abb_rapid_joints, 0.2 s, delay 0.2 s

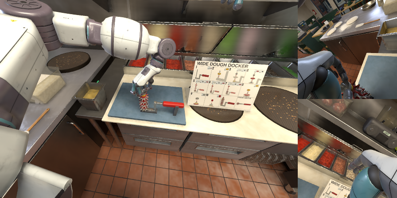R joints 111 35 -52 102 68 -111 54, 682 -125 1462, 0 0 -100, 100 0 0, 119, tips 21 -14 152, 30 130 154, 6 130 155. L joints 117 35 -110 104 117 -106 -148, 557 155 1080, -1 -2 -100, 82 -57 0, 12, tips 26 -35 133, 28 -79 136, 9 -56 79. Torso joints 528. Base. Head 14 48. Camera 154 19 1502, 65 17 -74, 25 -97 0
T_ROB_R: MoveAbsJ [111.4,35.1,-52.4,101.9,67.7,-111.5,54.1], vmax, fine, tool0;
T_ROB_R: g_MoveTo 119.0;
T_ROB_R: Set_thumb [21.3,-13.6,151.9];
T_ROB_R: Set_index [30.0,129.6,153.6];
T_ROB_R: Set_middle [5.7,130.3,154.5];
T_ROB_L: MoveAbsJ [117.2,34.7,-109.6,104.1,116.7,-106.4,-148.1], vmax, fine, tool0;
T_ROB_L: g_MoveTo 11.8;
T_ROB_L: Set_thumb [26.1,-35.2,132.9];
T_ROB_L: Set_index [28.0,-78.8,135.6];
T_ROB_L: Set_middle [8.9,-56.1,78.5];
Set_torso [528.1];
Set_base [0.0,0.0,0.0];
Set_head [14.5,47.7];

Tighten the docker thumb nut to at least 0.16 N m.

T_ROB_L: MoveAbsJ [117.2,34.7,-109.5,104.3,116.5,-106.3,-148.1], vmax, fine, tool0;
T_ROB_L: g_MoveTo 16.9;
T_ROB_L: Set_thumb [25.4,-30.9,133.0];
T_ROB_L: Set_index [28.4,-81.2,135.9];
T_ROB_L: Set_middle [8.9,-56.2,78.5];
Set_base [0.1,-0.1,0.0];
Set_head [14.4,47.6];
